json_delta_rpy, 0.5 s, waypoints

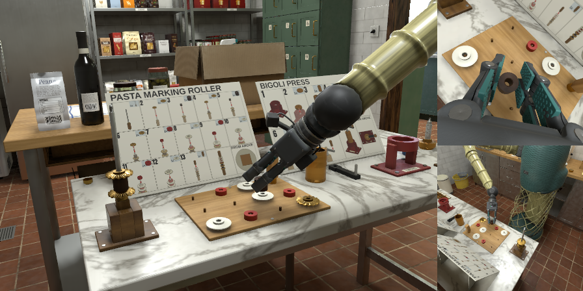R 685 156 88, 44 55 -71, 78 -62 0, 29. Camera -57 331 373, 96 -11 -27, -13 -99 -4

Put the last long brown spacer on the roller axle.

{"arm": {"position": {"x": -13.2, "y": 129.8, "z": 135.8}, "rotation": {"roll": -0.1, "pitch": -0.5, "yaw": -14.5}, "grip": 0.18}}
